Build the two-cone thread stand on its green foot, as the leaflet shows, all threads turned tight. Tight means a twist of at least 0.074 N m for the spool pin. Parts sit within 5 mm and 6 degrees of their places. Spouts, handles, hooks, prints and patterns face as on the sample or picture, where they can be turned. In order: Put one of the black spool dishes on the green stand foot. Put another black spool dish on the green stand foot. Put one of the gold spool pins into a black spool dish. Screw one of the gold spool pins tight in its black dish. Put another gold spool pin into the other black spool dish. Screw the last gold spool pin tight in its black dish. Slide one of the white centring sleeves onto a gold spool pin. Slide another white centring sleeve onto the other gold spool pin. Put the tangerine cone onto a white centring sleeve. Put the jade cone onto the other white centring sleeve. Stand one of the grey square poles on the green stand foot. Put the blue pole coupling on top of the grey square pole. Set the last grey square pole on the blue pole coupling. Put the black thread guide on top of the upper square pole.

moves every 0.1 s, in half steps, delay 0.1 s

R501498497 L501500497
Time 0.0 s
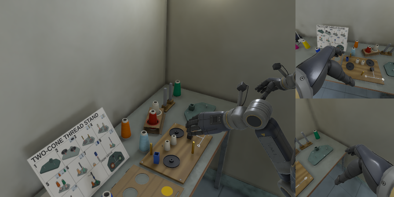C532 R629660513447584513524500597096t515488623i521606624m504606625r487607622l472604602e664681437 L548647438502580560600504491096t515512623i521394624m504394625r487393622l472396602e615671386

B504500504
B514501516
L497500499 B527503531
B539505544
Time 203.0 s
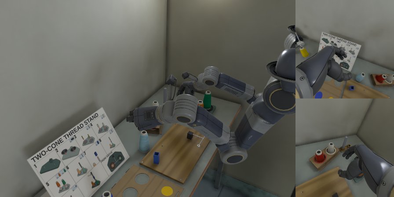C532 R536675524464593495480498598049t515515624i524580626m506579625r490540566l478539560e630665497 L491640441494571570600500508057t515490624i524417626m506417625r490460566l478461559e570662422

R463514431501462497500
R463512431501462497500
R463514431502462496500
R463516431502462496500
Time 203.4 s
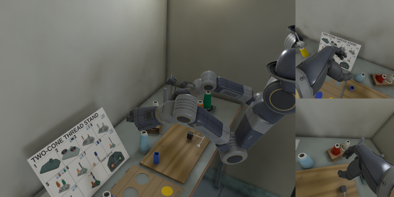C532 R528678508470594486453498588050t515514624i524580626m506579625r490540566l478539560e627664496 L491640441494571570600500508057t515490624i524417626m506417625r490460566l478461559e570662422

R465518430502462496500
R466520432501462497500
R463520431501462497500
R463522431503462498500
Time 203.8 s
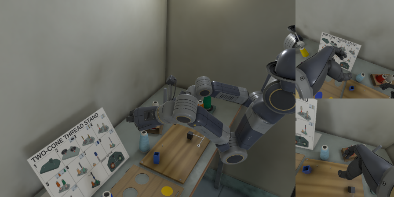C532 R519682493478595480430499571050t515514624i524580626m506579625r490540566l478539560e623663496 L491640441494571570600500508057t515490624i524417626m506417625r490460566l478461559e570662422

R463524431503462498500
R465530430503462498500
R465534430503462498500
R468540436503466498500
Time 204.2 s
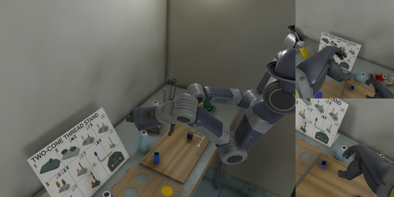C532 R511688477487597477412499548050t515514624i524580626m506579625r490540566l478539560e615660496 L491640441494571570600500508057t515490624i524417626m506417625r490460566l478461559e570662422

R473544444502470499500
R481542463500478500500
R492536482501488502500
R499520494
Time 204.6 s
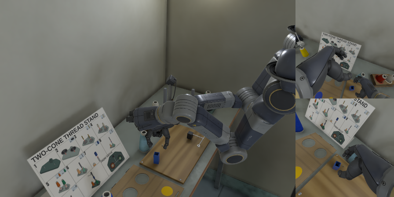C532 R504697466494597477404500527050t515514624i524580626m506579625r490540566l478539560e609656494 L491640441494571571600500508057t515490624i524417626m506417625r490460566l478461559e570662422

hold
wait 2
R503500501
hold
R503502498t500505500i500494499m500496500
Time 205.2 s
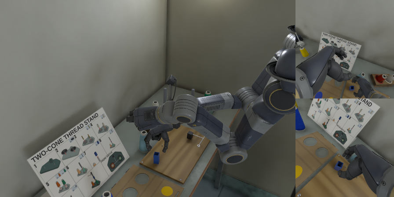C532 R504700465493597477403499525050t515514624i524580626m506579625r490540566l478539560e608656494 L491640441494571571600500508057t515490624i524417626m506417625r490460566l478461559e570662422

R502510496
R501518495t500505500i500495500m500495500
R501524495t500504500i500496500m500496500
R501528495t500504500i500496500m500496500
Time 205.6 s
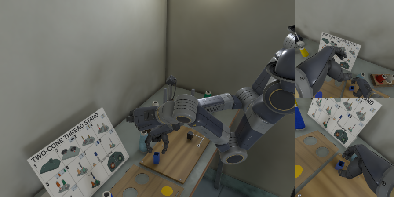C532 R504703464493597477403499525040t515519624i524574625m506574625r490540566l478539560e608656493 L491640441494571571600500508057t515490624i524417626m506417625r490460566l478461559e570662422

R502526496t500504500i500495500m500496500
R502522499t500504500i500496500m500496500
R503516501t500504500i500496500m500496500
R503508501t500504500i500495500m500496500
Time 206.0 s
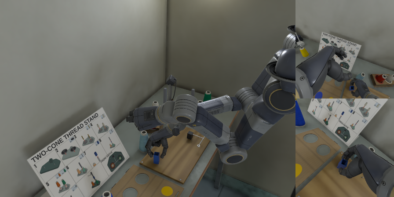C532 R504709463494597477403499525031t515523624i524569625m506570625r490540566l478539560e608655493 L491640441494571571600500508057t515490624i524417626m506417625r490460566l478461559e570662422

R503504501t500504500m500496500
Rt500504500i500495500m500496500
Rt500504500i500495500m500496500
Rt500499500i499500500m500495500
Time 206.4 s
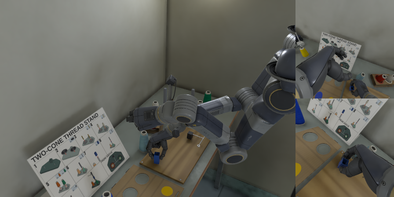C532 R504710463493597477403499525022t515527624i524564625m506565625r490540566l478539560e608655493 L491640441494571571600500508057t515490624i524417626m506417625r490460566l478461559e570662422

Rt500507498i499497499m500498499r500500499l500500499
Rt501517495i499493497m500495497r500500497l501500497
Rt502525492i499489497m500492496
R503492501t502523492i499489496r500500497l501500497
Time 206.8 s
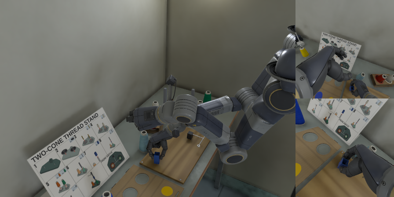C532 R504710463493597477403499525019t515528624i523562625m506563625r490540565l479539559e608655493 L491640441494571571600500508057t515490624i524417626m506417625r490460566l478461559e570662422

R503480501t502522493m499490496r500500497
R503472501i498488496r500500497l500500498
R503470501r500500497l500500498
R503476501
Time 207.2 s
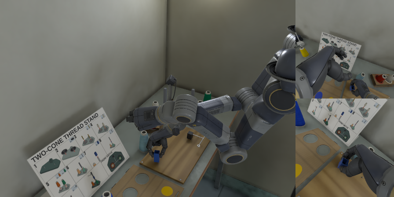C532 R504707463493597477403499525018t515530624i524562625m506563625r490540561l479539556e608656493 L491640441494571571600500508057t515490624i524417626m506417625r490460566l478461559e570662422

R503486501r500501497l500501498
hold
hold
R511478515500502500500r500501498l500501498
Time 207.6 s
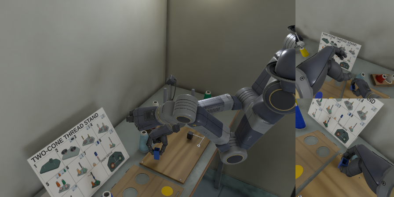C532 R504704463493597477403499525018t515530624i524562625m506563625r490541558l479540553e608656493 L491640441494571571600500508057t515490624i524417626m506417625r490460566l478461559e570662422

R520458535500504500500
R532450560500506500500
R543450579500506500500t503522492r499502499
R548452588500508500500
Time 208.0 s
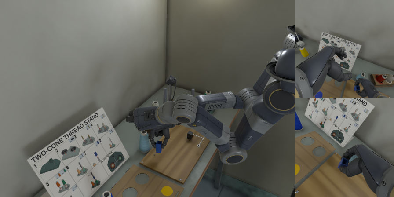C532 R507697470493597478404499528018t515530624i524562625m506563625r490541556l478541551e612658496 L491640441494571571600500508057t515490624i524417626m506417625r490460566l478461559e570662422

R549456589500508500500
R550460591499508498500
R550464591499508498500
R550466591500508500500
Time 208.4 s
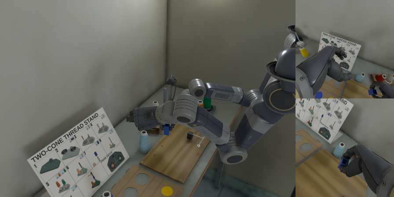C532 R518687490491597478406499534018t515530624i524563625m506563625r490543556l478541551e622662500 L491640441494571571600500508057t515490624i524417626m506417625r490460566l478461559e570662422

R551466593500508500500
R551466593500510500500
R550468591500510500500
R549472594500508500500
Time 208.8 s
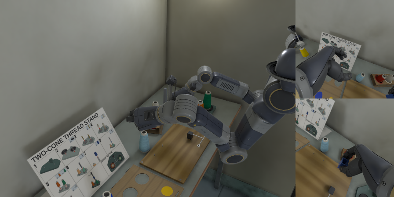C532 R529680510489597478408499540018t515530624i524563625m506563625r490543556l478541551e628664502 L491640441494571571600500508057t515490624i524417626m506417625r490460566l478461559e570662422

R549472594500508500500
R551474593500508500500
R551474593500508500500
R551476593500510500500
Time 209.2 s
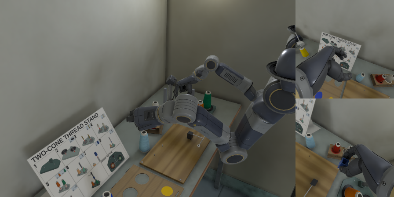C532 R539674530488597479411499546018t515530624i524563625m506563625r490543556l478541551e631664504 L491640441494571571600500508057t515490624i524417626m506417625r490460566l478461559e570662422

R551478593500510500500
R552480595500508500500
R551484593500508500500
R548492588500508500500e498492533
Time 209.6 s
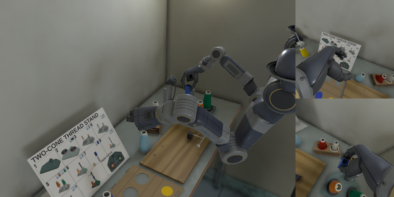C532 R550669551486597479414499552018t515530624i524563625m506563625r490543556l478541551e630663508 L491640441494571571600500508057t515490624i524417626m506417625r490460566l478461559e570662422

R542500577502508499500
R531508554502506499500
R518514531500504500500
R510510513
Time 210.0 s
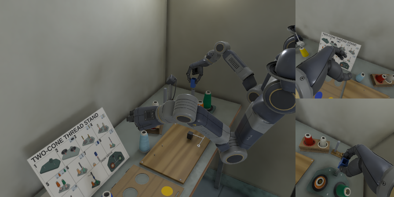C532 R559669567485597480417499556018t515530624i524563625m506563625r490543556l478541551e630662514 L491640442494571570600500508057t515490624i524417626m506417625r490460566l478461559e570662422

R504504502
R501500497
hold
hold
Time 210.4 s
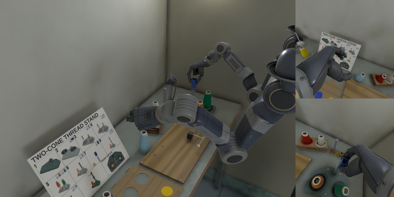C532 R560671569485597480418499557018t515530624i524563625m506563625r490543556l478541551e630662514 L491640441494571570600500508057t515490624i524417626m506417625r490460566l478461559e570662422

hold
R501498497
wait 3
R502504499501500502500
R502510499
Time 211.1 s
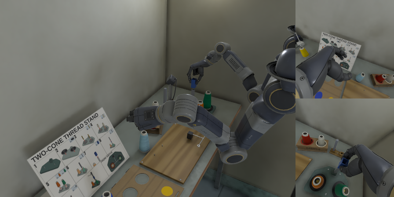C532 R560671569485597480418499557018t515530624i524563625m506563625r490543556l478541551e630662514 L491640441494571570600500508057t515490624i524417626m506417625r490460566l478461559e570662422

R502516499501498502500
R502518499
R502518499
R502516499
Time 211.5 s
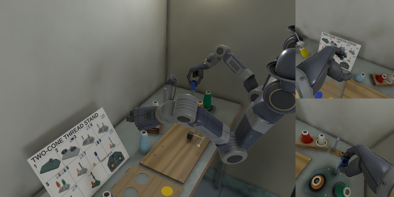C532 R560674569484597481417498556018t515530624i524563625m506563625r490543556l478541551e632663513 L491640441494571570600500508057t515490624i524417626m506417625r490460566l478461559e570662422

R502514499
R502516499
hold
hold
